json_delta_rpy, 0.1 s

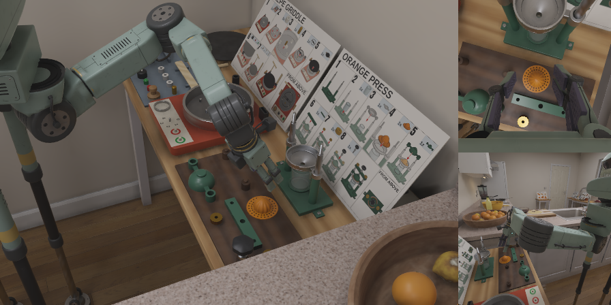R 726 -134 124, 37 22 -90, 53 -85 1, 63. Base. Camera 529 -994 947, 10 75 -65, 99 -12 1

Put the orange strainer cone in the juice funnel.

{"arm": {"position": {"x": -2.7, "y": -2.4, "z": -5.6}, "rotation": {"roll": 1.1, "pitch": -1.5, "yaw": -3.5}}}
